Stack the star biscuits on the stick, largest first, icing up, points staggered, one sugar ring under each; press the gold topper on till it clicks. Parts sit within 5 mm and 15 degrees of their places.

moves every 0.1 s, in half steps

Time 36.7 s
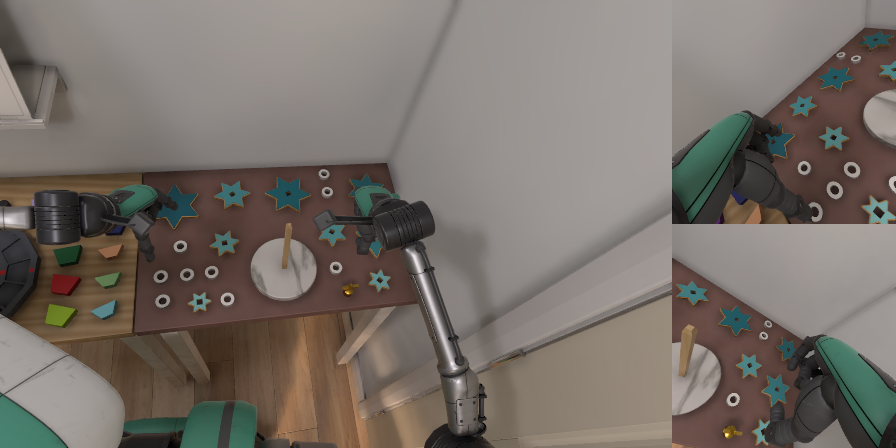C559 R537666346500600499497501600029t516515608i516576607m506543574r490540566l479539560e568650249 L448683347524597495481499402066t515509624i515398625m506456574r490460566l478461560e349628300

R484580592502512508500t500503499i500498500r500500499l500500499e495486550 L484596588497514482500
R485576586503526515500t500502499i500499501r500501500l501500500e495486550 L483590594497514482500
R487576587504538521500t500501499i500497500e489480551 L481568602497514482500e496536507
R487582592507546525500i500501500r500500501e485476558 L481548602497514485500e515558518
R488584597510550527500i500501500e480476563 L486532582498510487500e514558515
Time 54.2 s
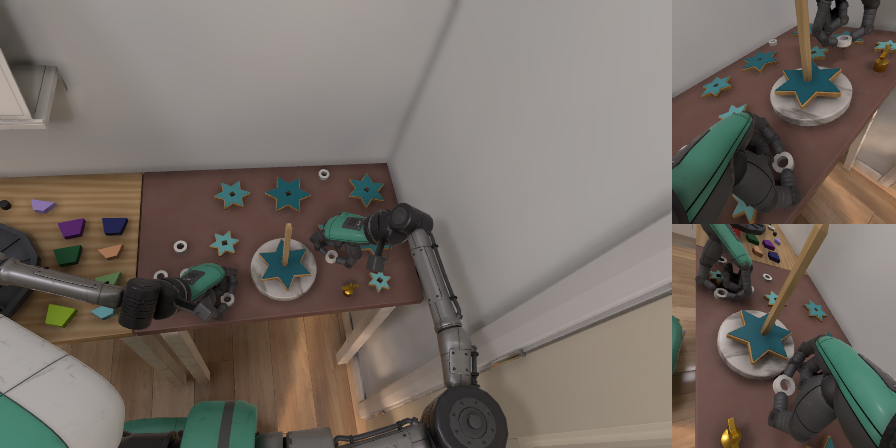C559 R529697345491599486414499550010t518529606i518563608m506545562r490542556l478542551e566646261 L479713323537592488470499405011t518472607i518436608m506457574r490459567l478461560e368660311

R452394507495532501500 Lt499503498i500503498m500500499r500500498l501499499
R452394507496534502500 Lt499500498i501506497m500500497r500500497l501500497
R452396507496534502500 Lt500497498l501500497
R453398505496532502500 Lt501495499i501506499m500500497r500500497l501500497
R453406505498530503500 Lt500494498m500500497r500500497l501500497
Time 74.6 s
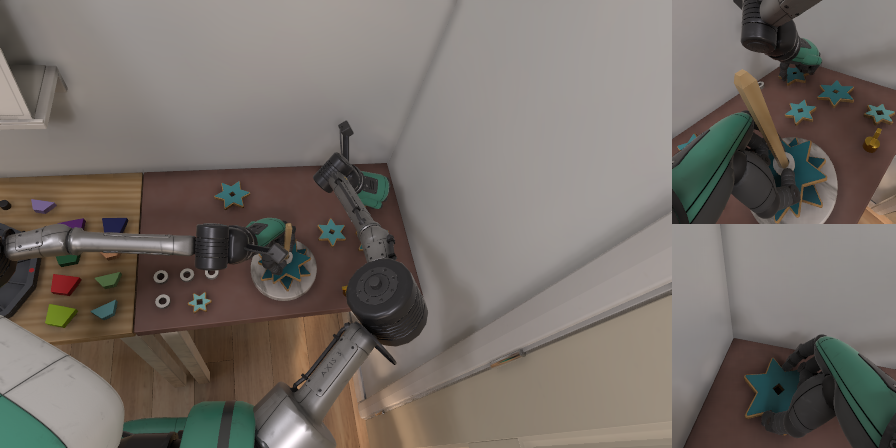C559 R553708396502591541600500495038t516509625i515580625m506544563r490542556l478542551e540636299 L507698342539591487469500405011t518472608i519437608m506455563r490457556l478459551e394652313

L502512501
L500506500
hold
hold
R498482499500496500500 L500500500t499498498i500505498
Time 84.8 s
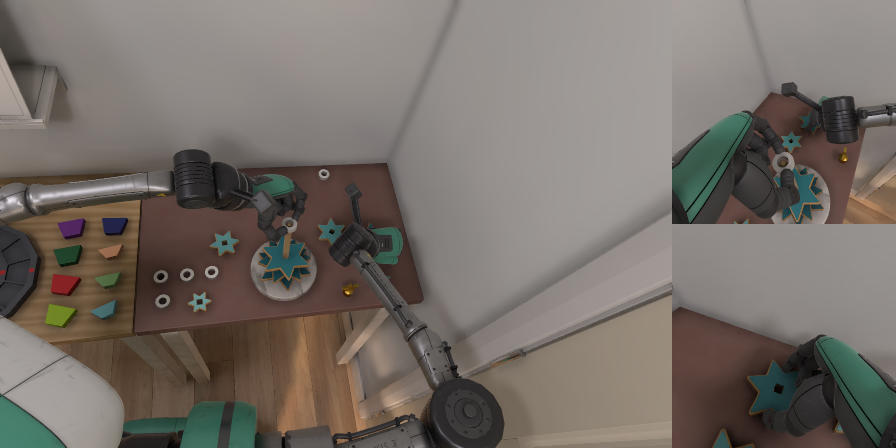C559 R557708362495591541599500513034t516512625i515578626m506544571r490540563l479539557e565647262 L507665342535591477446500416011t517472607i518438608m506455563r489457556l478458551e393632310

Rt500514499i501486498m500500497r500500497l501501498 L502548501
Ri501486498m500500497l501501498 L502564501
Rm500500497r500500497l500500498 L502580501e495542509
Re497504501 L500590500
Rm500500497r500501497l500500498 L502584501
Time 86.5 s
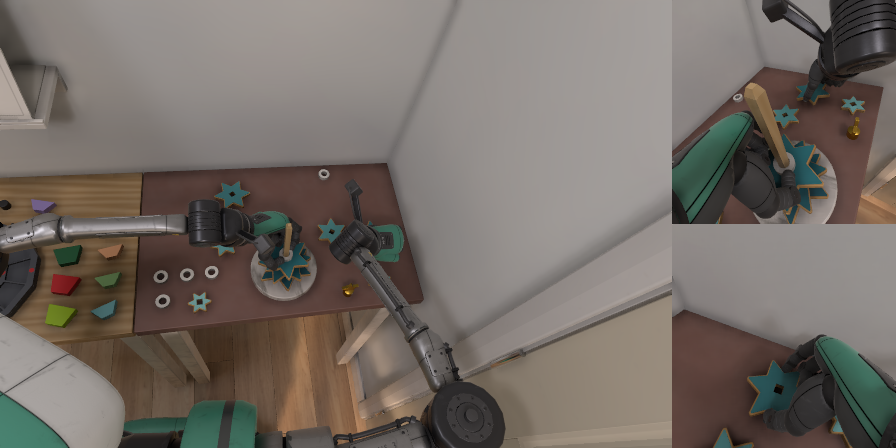C559 R556704362493591540599500516034t515512625i515578625m506545563r490543556l478542551e566648260 L507695342535591477446500416013t518474608i518437609m506455563r489457556l478458551e392649313

R469440489500458500500 L500494500t499502499i499498500
R461436487500446500500 L500490500t499502500i499497500
R457434487500440500500 L496486502t499506500i499493499m500501502r500501501l500501501
R455432486500440500500 L482480511t499509499i499489499m500501505r500501504
R455432486500440500500e502514476 L461476519t499506498i499492499m500500506l501502505
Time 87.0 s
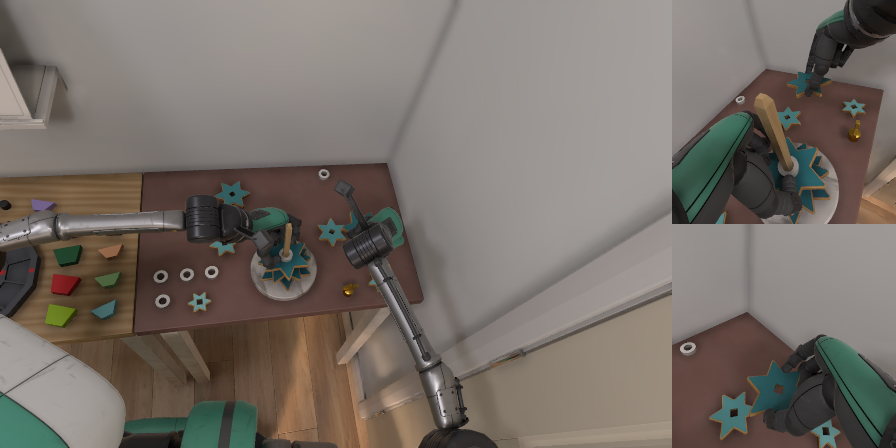C559 R545687358476592532580500560034t515512625i515578625m506545563r490543556l478542551e568656249 L505692343535591478446500416023t516480608i517429608m506456565r490458558l478459552e391648313

R454432488500440500500 L431482525502500501500t500502499m500500506r500501507l501501504
R452434487500440500500 L404492526t500499500m500500505
R451430488501438503500 L389502522t500499500m500501505r500501504l500500502
R452434487499438502500 L381512510502502501500
R453434489500440500500 L383520495r500500502l500500502
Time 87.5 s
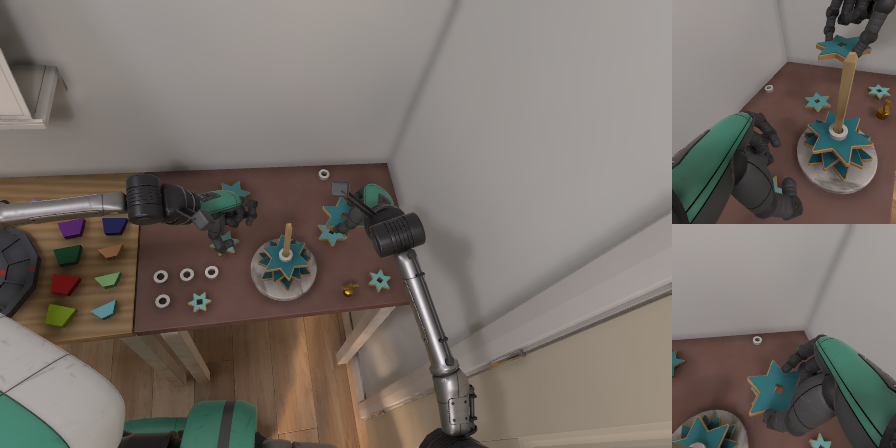C559 R533671355463591517541500591034t515512625i515578625m506545563r490543556l478542551e568655249 L483690349535591479447501415026t516482607i516425607m506456573r490460565l478460556e368649311

R450436487500440500500 L386530481501500503500
R446442485499440502500 L395540463l501500502
R444450484499444502500 L404548450e409512453
R448468486500458500500 L414552444501502503500
R454486488500474500500 L425550446
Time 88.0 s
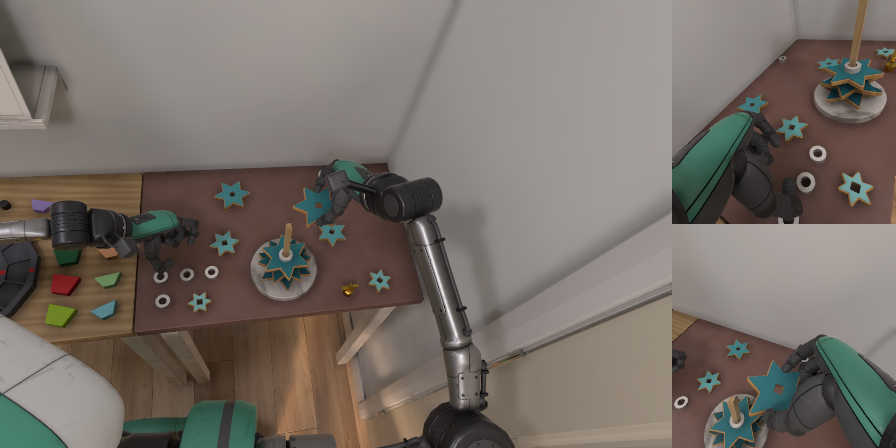C559 R518655350460592495487500599034t515512625i515578625m506545563r490543556l478542551e567645255 L453701339534592480446501416026t516482607i516425607m506456574r490459566l479461559e342652300

R473498491499488502500 L446546458
R492500498499496502500 L468538475
Rt502514498 L486522488
R503500499 L496508495499500502500
hold
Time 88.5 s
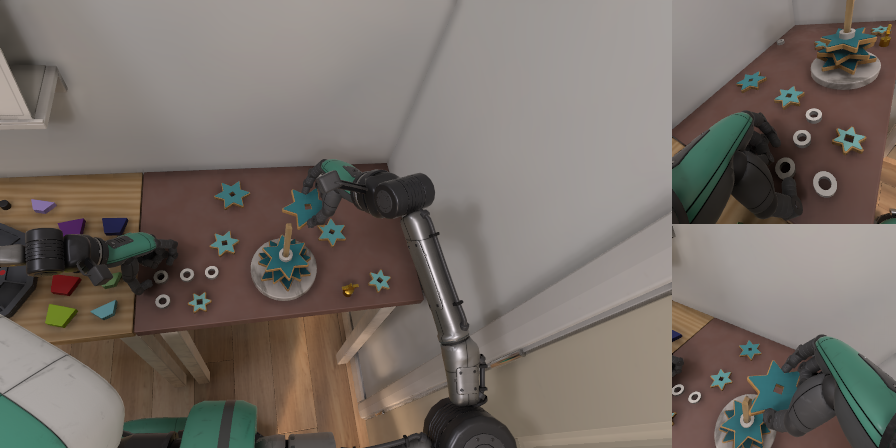C559 R515655349460591492481500598034t516512624i515578625m506545563r490543556l478542551e567644256 L445709333533592479446501416026t516482607i516425607m506456574r490459566l479461559e334656294

hold
R485500487 L499516502499500502500t500497500i500503500
R471502474 L499532502t501492500i501508500
R467502469 L500526500t501488500i501512501
R471504474 L500510500i501511501
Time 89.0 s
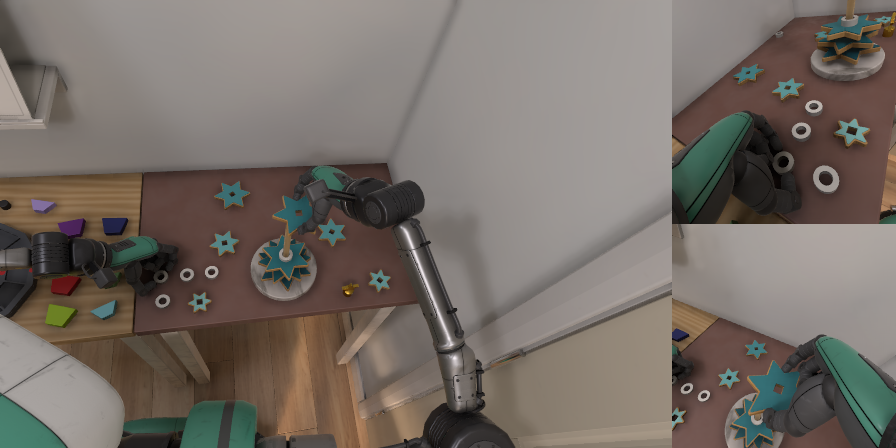C559 R510655345460591492481500598034t516512624i515578625m506545563r490543556l478542551e567646255 L445713333532592479446500416015t517475607i517432608m506456574r490459566l479461559e335658294

R480504482500500500500 Li501505500
R490504490 Lt500505499
R496508495 L500502500t500503498i501504497m500500498r500500498l500500499
R499512497 Lt500499498i501506497m500500497r500500497l500500497
R500520500 Lt500496498m500500497
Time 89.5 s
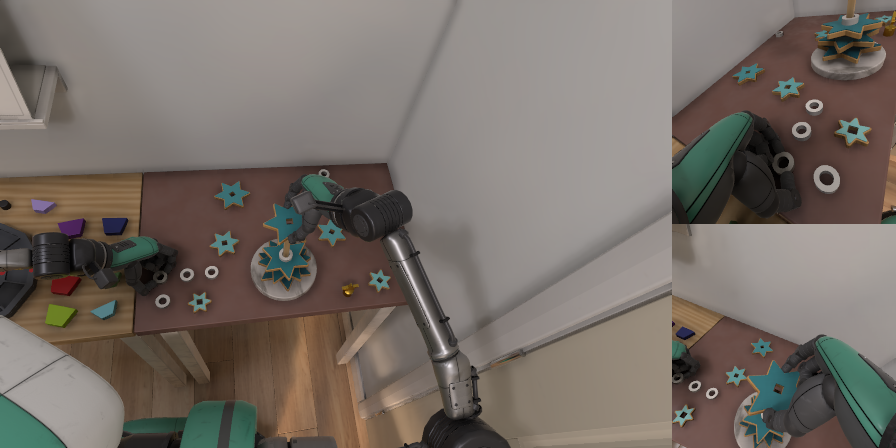C559 R507657342460591492481500598034t516512624i515578625m506545563r490543556l478542551e567648253 L445714333533592479446500416013t517475606i518438607m507456573r490459565l479461558e335658294

R500530500 Lt501493498i501506498m500500497r500500497l501499498
R500546500 Li501507498m500500497r500500497l501499498
R501560498 Lt500494498i501508497m500500497l501499498
R501576498 Lt499495498m500500497r500500497l500500498
R500582500t500513499 Lt499496498m500500497l500500498
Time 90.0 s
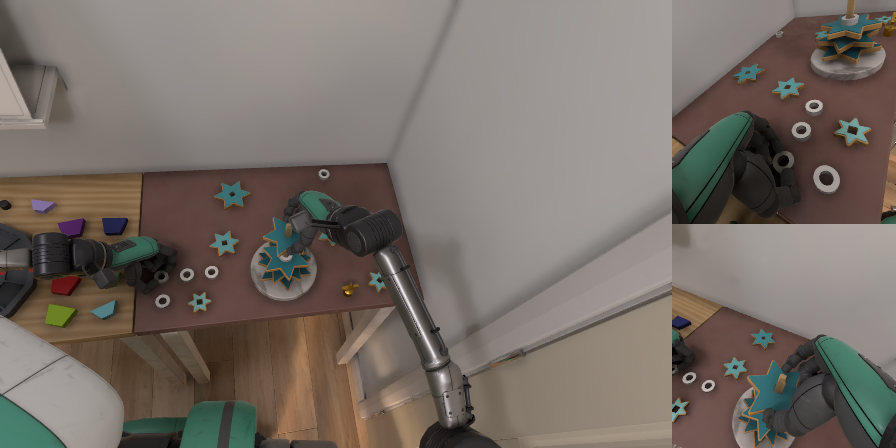C559 R507671342460591492481500598034t516513624i515578625m506545563r490543556l478542551e568654250 L445714333533592479446500416010t518472606i518437608m507456568r490460561l479459554e335658294

R500576500 Lm500500497r500499497l500500498
R500564500
R498546499 Lm500499497r500499498l500499498
R499530497
R501516498
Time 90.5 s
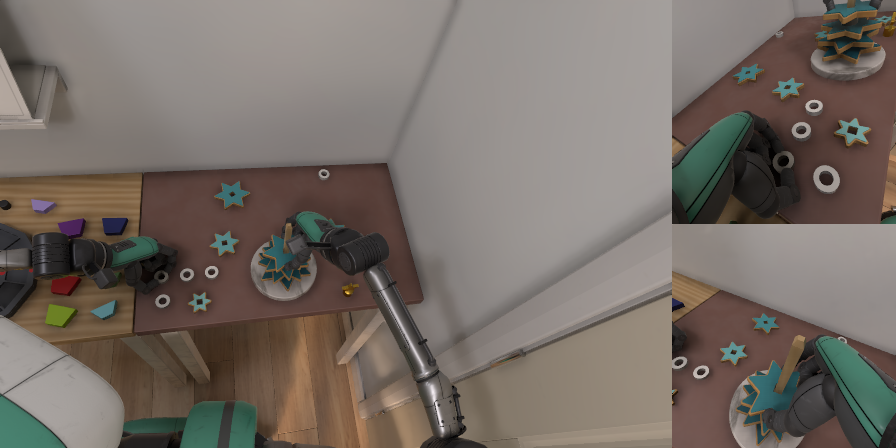C559 R507687342460591492481500598034t516512624i515578625m506545563r490543556l478542551e568658247 L445714333533592479446500416010t518471607i518437608m507455563r490459557l478459551e335658294

Lr500499499
hold
hold
R500498500t500507499i500493499 L504476500
R500496500t500499500i500499500 L514452503
R500494500i500501500 L546432512
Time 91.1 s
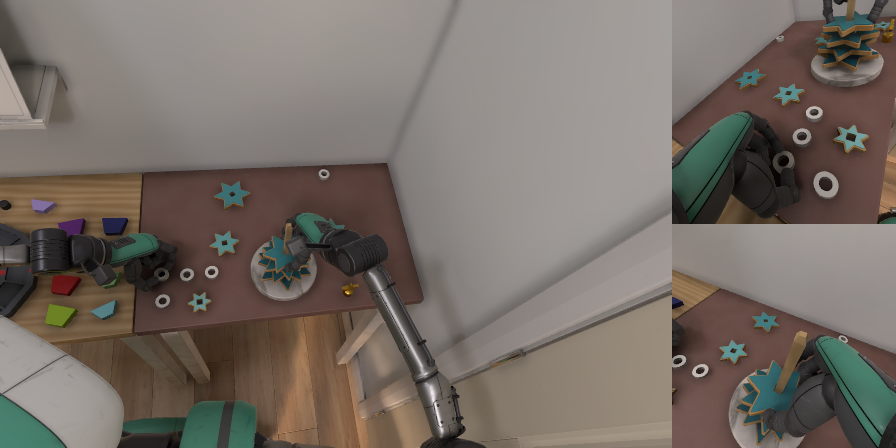C559 R507687342460591492481500598035t516512624i515579625m506545563r490543556l478542551e568658247 L446709334533592479446500416010t518471607i518437608m507455563r490458556l478458551e336656295

R500494500t500499500i500502500 L575426518
R500492500t500498500i500502500 L594420521498502499500e579460555
R504486500t500497500i500503500 L597418523
R523478504t500496500i500506500m500499504r500498504l501498502 L597418523
R548474509t500498500i500505500m500500506r500499503l501498503e501498494 L597416523499500497500
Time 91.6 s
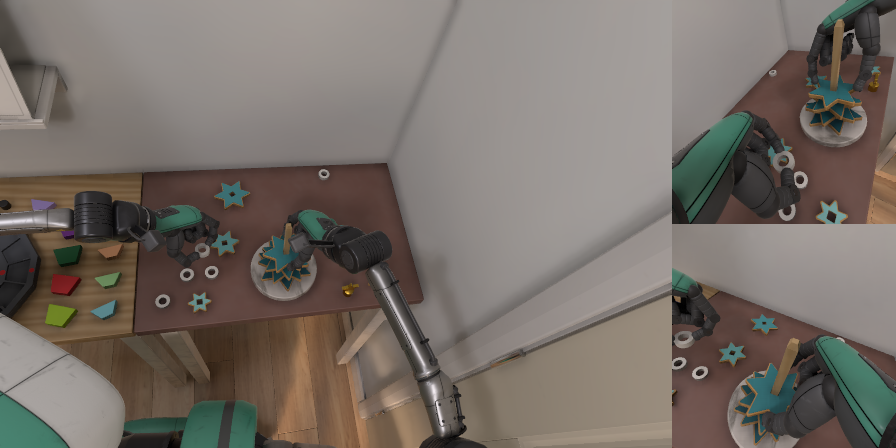C559 R509684342460591492481500598040t516508624i515583625m506544564r490542557l478541552e568658247 L469688340532592478445499416010t518471607i518437608m507455563r490458556l478458551e356646308

R577476514m500500506r500498507l501498506e500498496 L597416523
R596482518m500500506e500500496 L597418523499500497500
R585486516m500499505r500500504 L597420523
R560490511r500500502l500500502 L591422522
R529496505501500498500m500500502r500500502l500500502 L571436517
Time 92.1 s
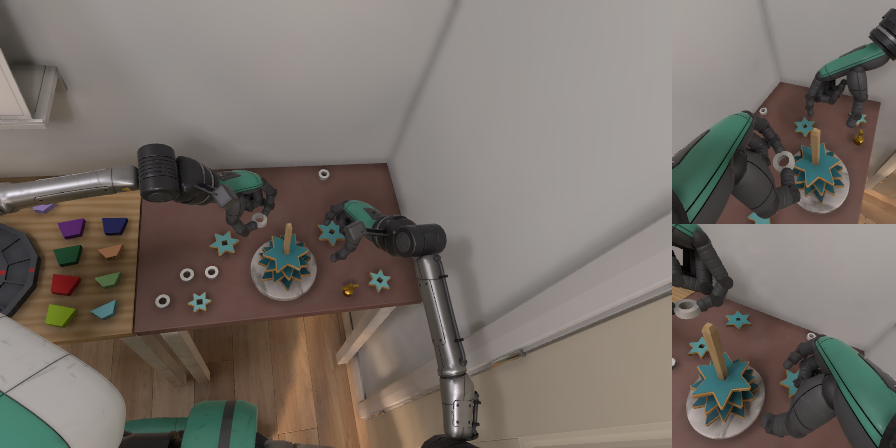C559 R529680346460591492481500598042t516507624i515586625m506543573r490541564l479539558e568658247 L495666346533591477445499416010t518471607i518437608m507455563r490458556l478458551e384637312

R509498501 L549452512499498497500e556474491
L524472507e527480493
Rt499500500r500499501 L507490504501500498500
hold
hold
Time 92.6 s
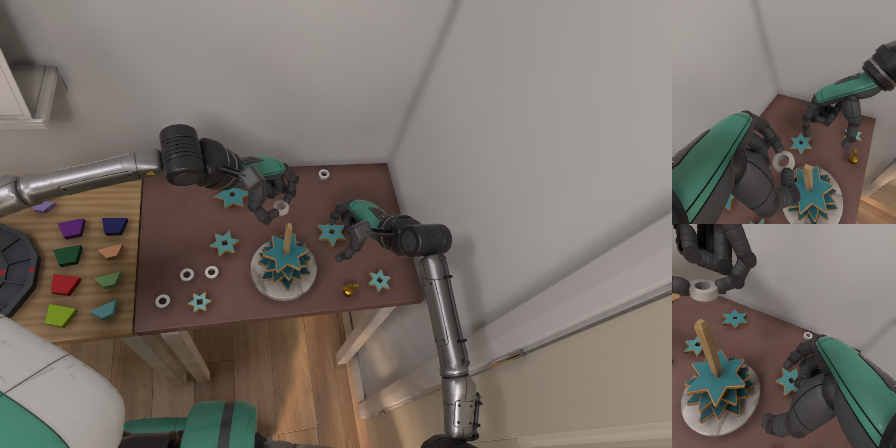C559 R530680346460592492481500598043t515507624i515586625m506544574r490540566l478539559e568658246 L502660348534591477445499416010t518471607i518437608m507455563r490458556l478458551e392633311

L507500488e496488495
L516502477503500499500e502474492
L517504475e504478493
L515506478
L511508485
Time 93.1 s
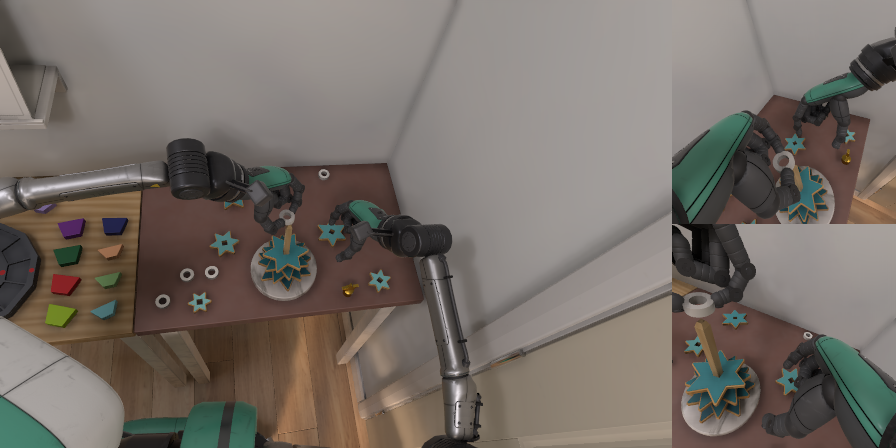C559 R530680346460592492481500598043t515507624i515586625m506544574r490540566l478539559e568658246 L505661343535591478445501416010t518471607i518437608m507455563r490458556l478458551e393630309

L507506492
L502508497
L501512498
L500520500
R500500500 L500528500
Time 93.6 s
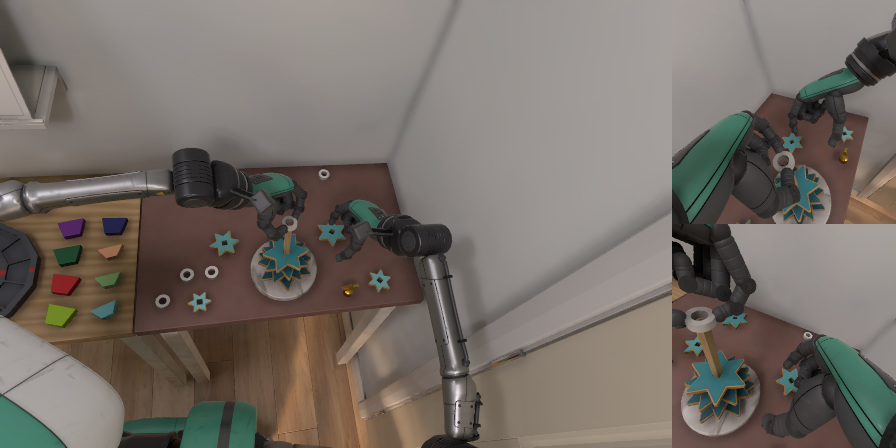C559 R530679346460592492481500598043t515507624i515586625m506544574r490540566l478539559e568658246 L506664342535591478445501416010t518471607i518437608m507455563r490458556l478458551e393631310

L500542500
L500556500e493528508
L500570500e492540509
L502574501
L500568500t498496497i502510495r500499499
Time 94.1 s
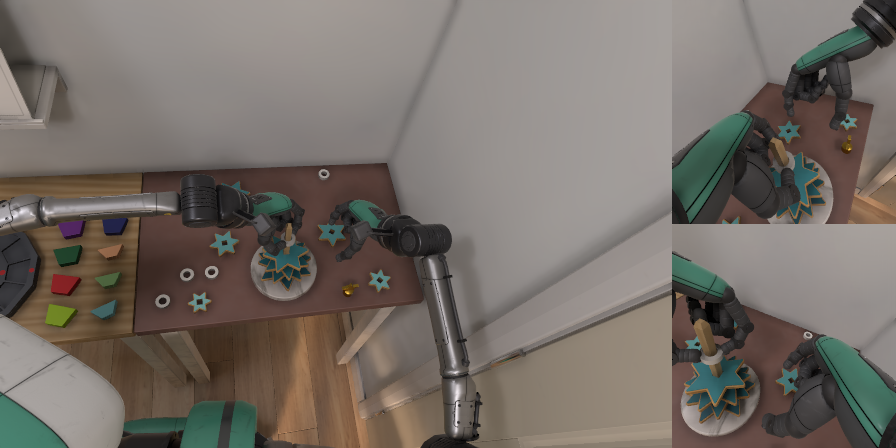C559 R530680346460592492481500598043t515507624i515586625m506544574r490540566l478539559e568658246 L506680342534591478445500416010t518471607i518437609m507455563r490458556l478458551e392638312

L500558500e497534505
L499544502500498500500e497536505
L501528503e496530502
L499512502
hold
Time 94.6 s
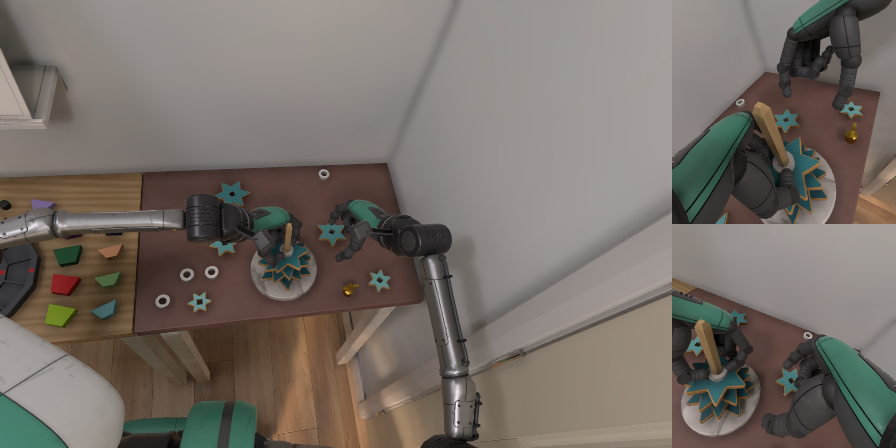C559 R530679346460592493481500598043t515507624i515586625m506544574r490540566l478539559e568658246 L506690342535591478446501416011t517472607i518437609m507455563r490457556l478458551e392646313

L502502501
hold
R501500503t500497500i500503500 Lt499497499i501507497
R511506513500508500500 L499498502t500499499i500503499
R522512526500518500500 L499496502t500501500i500499500
